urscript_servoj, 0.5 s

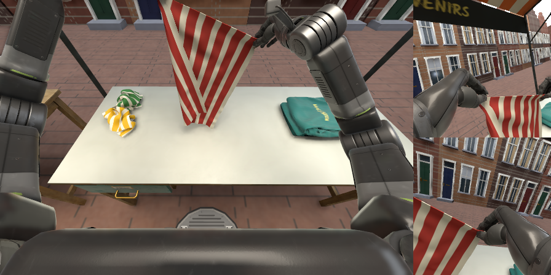R joints 67 38 -39 108 29 -72 67, 605 -169 1258, 58 36 -73, 81 -27 52, 0, tips 15 42 125, 21 51 126, 5 49 126, -13 47 122, -28 49 109. L joints 84 40 -47 81 92 -42 14, 616 125 1375, 35 -73 -59, -70 21 -68, 0, tips 12 -41 124, 21 -50 125, 5 -52 127, -13 -47 122, -27 -49 110. Torso joints 364. Base. Head 0 54. Camera 68 0 1446, 58 0 -81, 0 -100 0
servoj([1.1610, 0.6599, -0.6746, 1.8839, 0.5012, -1.2642, 1.1678]) # right
rq_move(255) # right
set_thumb([0.015, 0.042, 0.125]) # right
set_index([0.021, 0.051, 0.126]) # right
set_middle([0.005, 0.049, 0.126]) # right
set_ring([-0.013, 0.047, 0.122]) # right
set_little([-0.028, 0.049, 0.109]) # right
servoj([1.4691, 0.6953, -0.8135, 1.4195, 1.6089, -0.7367, 0.2449]) # left
rq_move(255) # left
set_thumb([0.012, -0.041, 0.124]) # left
set_index([0.021, -0.050, 0.125]) # left
set_middle([0.005, -0.052, 0.127]) # left
set_ring([-0.013, -0.047, 0.122]) # left
set_little([-0.027, -0.049, 0.110]) # left
set_torso([0.364])
set_base([0.000, 0.000, 0.0000])
set_head([0.0010, 0.9418])

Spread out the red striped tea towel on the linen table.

servoj([1.3616, 0.6071, -0.7481, 1.7414, 0.5765, -1.3160, 0.9111]) # right
set_thumb([0.019, 0.073, 0.108]) # right
set_index([0.019, 0.032, 0.117]) # right
set_middle([0.005, 0.039, 0.121]) # right
set_ring([-0.013, 0.048, 0.122]) # right
set_little([-0.027, 0.049, 0.109]) # right
servoj([1.5371, 0.5821, -0.7339, 1.0916, 1.8567, -1.0525, -0.3695]) # left
set_thumb([0.019, -0.074, 0.108]) # left
set_index([0.019, -0.031, 0.116]) # left
set_middle([0.005, -0.039, 0.121]) # left
set_ring([-0.013, -0.048, 0.122]) # left
set_little([-0.027, -0.050, 0.110]) # left
set_base([0.000, 0.000, 0.0001])
set_head([-0.0008, 0.9413])
